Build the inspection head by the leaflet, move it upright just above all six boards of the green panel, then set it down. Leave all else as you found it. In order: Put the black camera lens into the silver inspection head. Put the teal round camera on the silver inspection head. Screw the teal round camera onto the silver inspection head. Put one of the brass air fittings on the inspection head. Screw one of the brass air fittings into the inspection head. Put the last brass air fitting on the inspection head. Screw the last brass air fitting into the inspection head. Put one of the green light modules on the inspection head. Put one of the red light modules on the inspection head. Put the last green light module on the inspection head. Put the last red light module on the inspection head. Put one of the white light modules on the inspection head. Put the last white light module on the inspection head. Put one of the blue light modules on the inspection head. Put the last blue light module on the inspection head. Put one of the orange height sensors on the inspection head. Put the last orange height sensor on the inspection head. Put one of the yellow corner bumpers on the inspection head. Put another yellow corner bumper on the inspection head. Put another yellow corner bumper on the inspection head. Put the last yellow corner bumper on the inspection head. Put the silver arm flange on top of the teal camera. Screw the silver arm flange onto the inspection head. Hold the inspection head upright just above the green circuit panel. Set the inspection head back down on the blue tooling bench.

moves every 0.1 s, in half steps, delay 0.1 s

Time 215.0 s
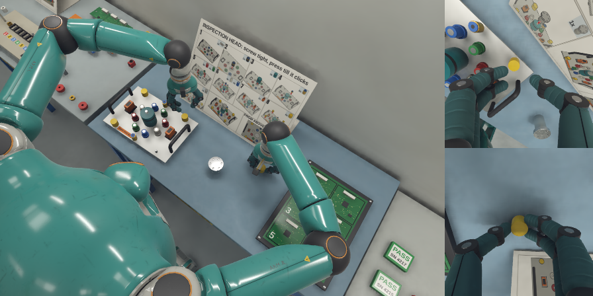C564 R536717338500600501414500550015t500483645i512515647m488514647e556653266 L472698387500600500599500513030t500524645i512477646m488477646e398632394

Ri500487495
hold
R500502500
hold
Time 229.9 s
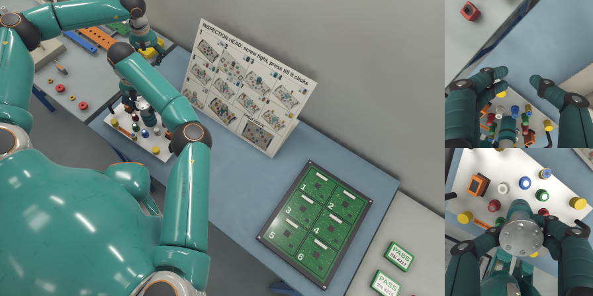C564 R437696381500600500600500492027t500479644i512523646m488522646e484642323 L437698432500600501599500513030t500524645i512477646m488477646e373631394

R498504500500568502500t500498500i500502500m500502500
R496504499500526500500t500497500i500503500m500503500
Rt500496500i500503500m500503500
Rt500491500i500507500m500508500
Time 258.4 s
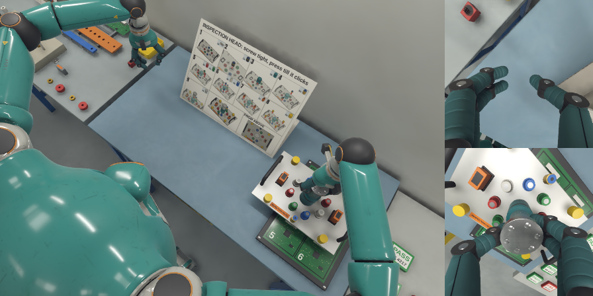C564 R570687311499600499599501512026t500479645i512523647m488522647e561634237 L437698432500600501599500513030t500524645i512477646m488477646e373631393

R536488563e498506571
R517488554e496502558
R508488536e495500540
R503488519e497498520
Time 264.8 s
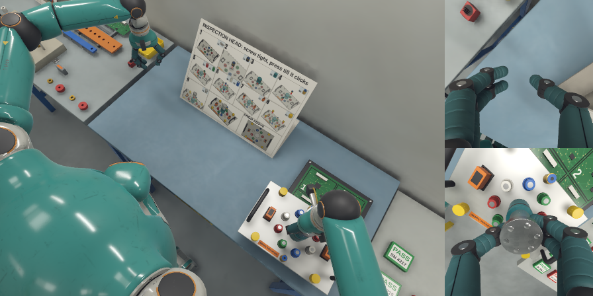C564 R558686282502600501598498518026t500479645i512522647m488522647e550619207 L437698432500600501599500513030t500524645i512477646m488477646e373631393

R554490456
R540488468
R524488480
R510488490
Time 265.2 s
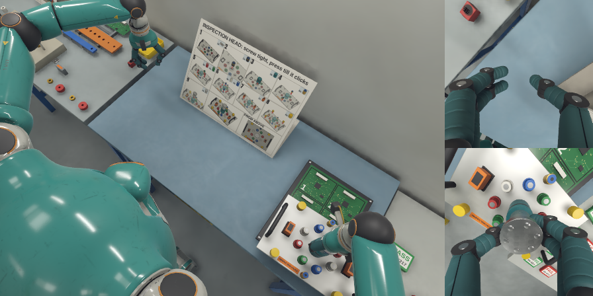C564 R570686272502600501598498518026t500479645i512522647m488522647e546614201 L437698432500600501599500513030t500524645i512477646m488477646e373631393

hold
hold
R498490502
R495490503
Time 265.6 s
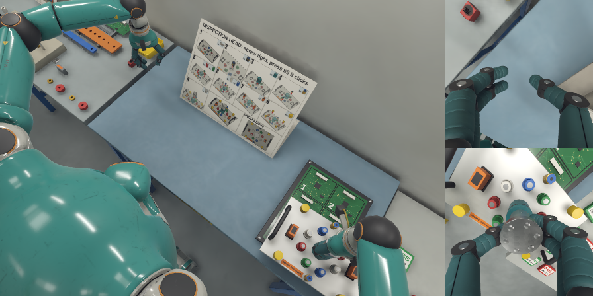C564 R571686271502600501598498518026t500479645i512522647m488522647e545614201 L437698432500600501599500513030t500524645i512477646m488477646e373631393

R482488511
R466488523
R446490542
R432490555
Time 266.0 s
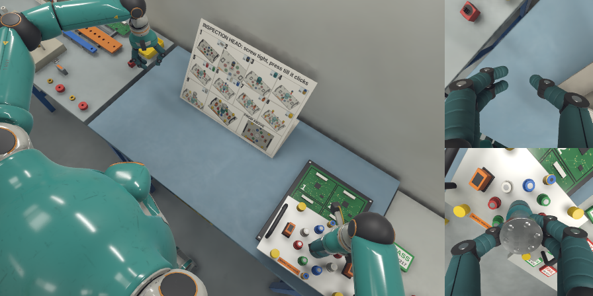C564 R568686273502600501598497518026t500479645i512522647m488522647e546615202 L437698432500600501599500513030t500524645i512477646m488477646e373631393

R425490562
R422488564e533532554
R422488564
R423490562
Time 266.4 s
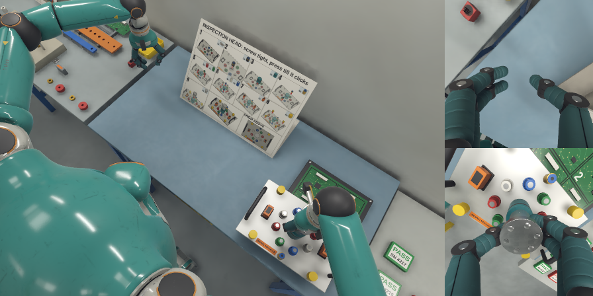C564 R552686286503600501598497518026t500479645i512522647m488522647e553622211 L437698432500600501599500513030t500524645i512477646m488477646e373631393

R422492564
R422490564
R422490564
R422490564
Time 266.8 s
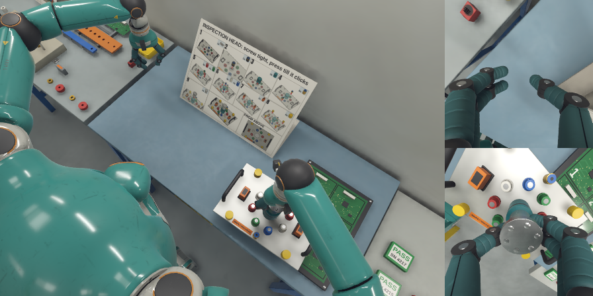C564 R535686300503600501598497518026t500479645i512522647m488522647e560631229 L437698432500600501599500513030t500524645i512477646m488477646e373631393

R423492562
R423492562e494516608
R423490562e486510607
R423490562e478508606
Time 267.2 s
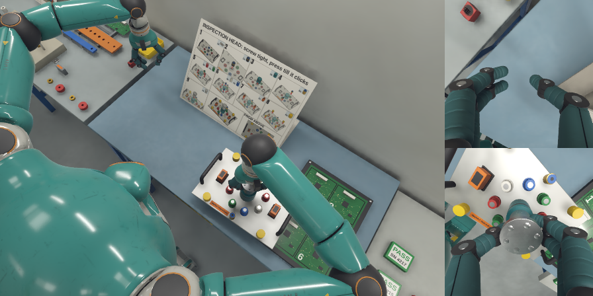C564 R519686314503600501598497518026t500479645i512522647m488522647e560637253 L437698432500600501599500513030t500524645i512477646m488477646e373631394

R423490562e470504603
R425492562e463502599
R422490564e455500596
R423490562e450498591
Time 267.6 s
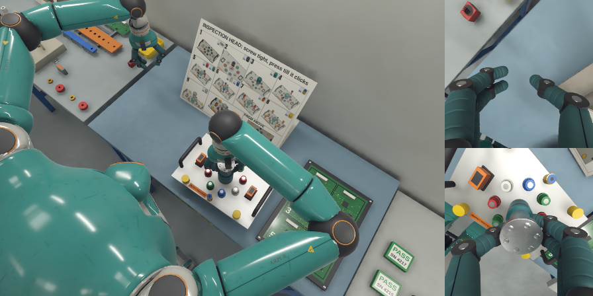C564 R502686327503600501598497518026t500479645i512522647m488522647e554639276 L437698432500600501599500513030t500524645i512477646m488477646e373631394

R425490562e445494584
R425490562e442494579
R423488560e437490574
R423490560e433490570
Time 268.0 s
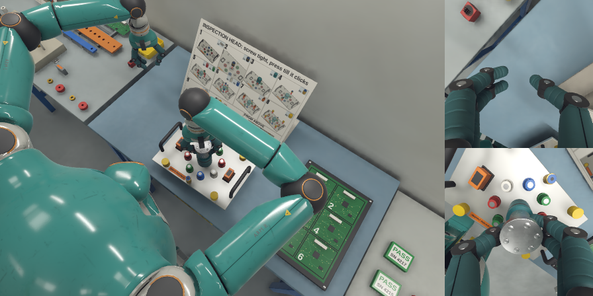C564 R485686341503600501598497518026t500479645i512522647m488522647e541639295 L437698432500600501599500513030t500524645i512477646m488477646e373631393

R425490562e428488563
R425490562e425490560
R425490560e422488554
R425492562e417488549
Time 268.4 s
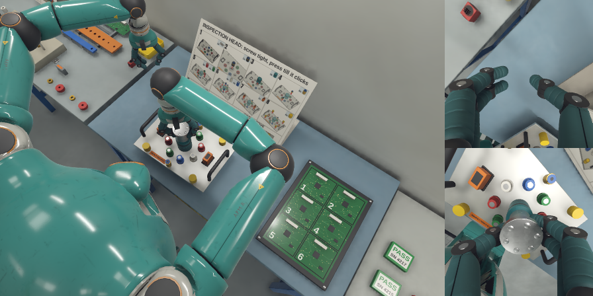C564 R469686355502600501598497518026t500479645i512522647m488522647e526638309 L437698432500600501599500513030t500524645i512477646m488477646e373631393

R425488562e411484544
R423490560502500498500e408484539
R425496560e403486534
R427500561e400490526
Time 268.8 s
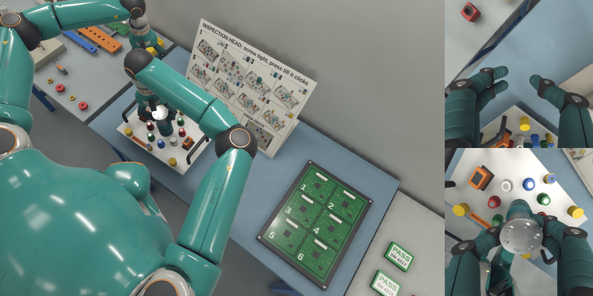C564 R452687368503600500598497518026t500479645i512522647m488522647e506636319 L437698432500600500599500513030t500524645i512477646m488477646e373631394

R436510552e408496517
R451522540e423504509
R474524522e457510503
R495520507e488510500
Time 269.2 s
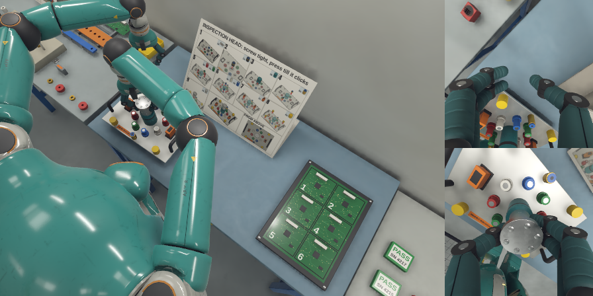C564 R437691380503600500598497518026t500479645i512522647m488522647e485637324 L436698432500600500599500513030t500524645i512477646m488477646e373631394

R504512501e502506498
R502506498e502504498
R500500500e502502500
R498502500
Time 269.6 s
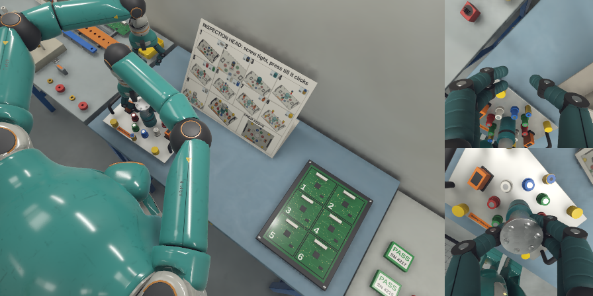C564 R437696381503600501598497518026t500479645i512522647m488522647e484639323 L437698432500600501599500513030t500524645i512477646m488477646e373631393

hold
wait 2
R498504498t500519493i500482493m500482493
R498500498t500506498i500494498m500494498
R498498500t500499500i500501500m500501500
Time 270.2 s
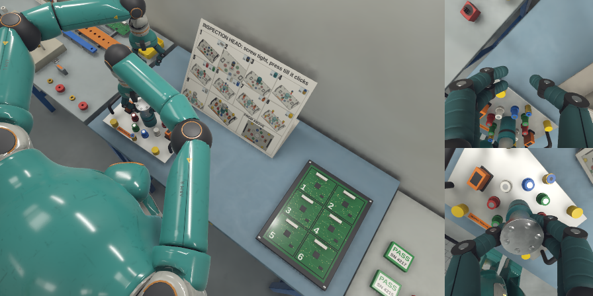C564 R437697381502600501598497518026t500479645i512523647m488522647e484640324 L437698432500600501599500513030t500524645i512477646m488477646e373631394

R500498500t500498500i500502500m500502500
R500496498500500500500t500497500i500502500m500502500
Rt500496500i500503500m500503500
Rt500488500i500511499m500511499
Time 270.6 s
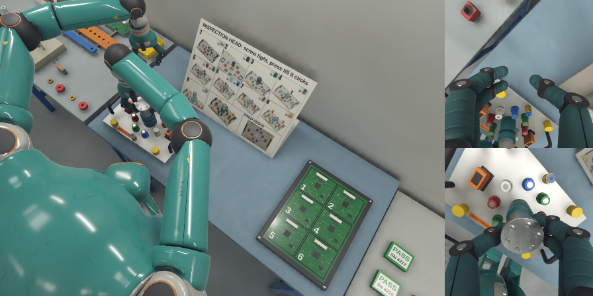C564 R437696381502600501598497518033t500476645i512526647m488526647e484639324 L437698432500600500599500513030t500524645i512477646m488477646e373631394

R500494500t500481500i500519499m500517499
R500474500i500514500m500514500e496478499
R500448500e498464500
R499424494t500496500e502456498
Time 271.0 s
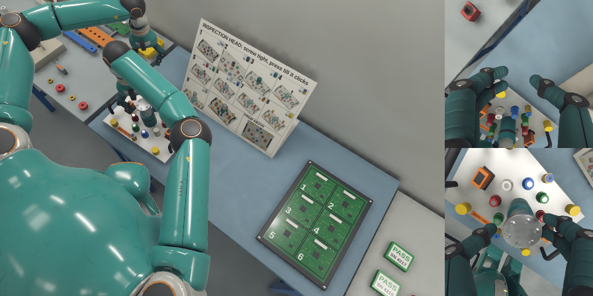C564 R437692381503600501598497518066t500458645i512542647m488541646e484638324 L437698432500600501599500513030t500524645i512477646m488477646e373631394

R497414479e512456498
R494422450e533462495
R490446425e548478494
R492468428e544488493
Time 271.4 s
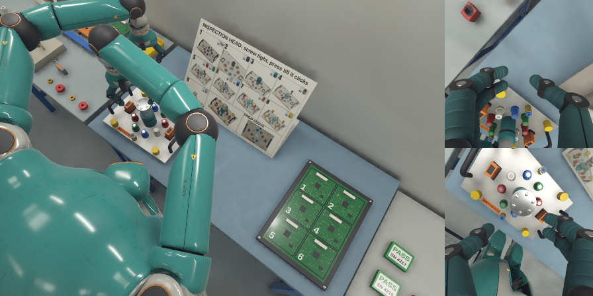C564 R436676373503600502598497518069t500456645i512543647m488542647e488629323 L436698432500600501599500513030t500524645i512477646m488477646e373631393

R495482446e529486495
R497494471e515488496
hold
hold
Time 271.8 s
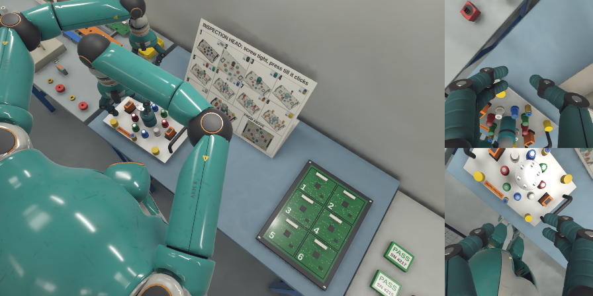C564 R435672363503600502598497518069t500456645i512543647m488542647e495626322 L437698432500600501599500513030t500524645i512477646m488477646e373631394

hold
R500498500
hold
hold
hold
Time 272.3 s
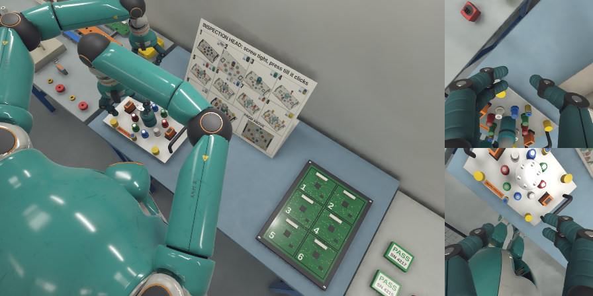C564 R435672363503600501598497518069t500456645i512543647m488542647e494626322 L437698432500600501599500513030t500524645i512477646m488477646e373631394

hold
hold
hold
hold
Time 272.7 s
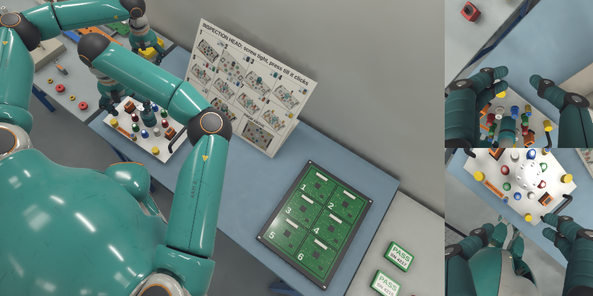C564 R435672363503600501598497518069t500456645i512543647m488542647e494626322 L437698432500600501599500513030t500524645i512477646m488477646e373631394

hold
hold
hold
hold
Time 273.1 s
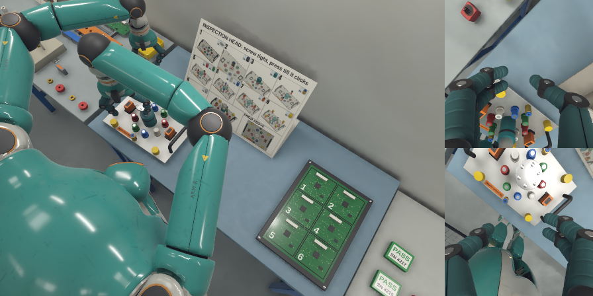C564 R435672363503600501598497518069t500456645i512543647m488542647e494626322 L437698432500600501599500513030t500524645i512477646m488477646e373631394

done
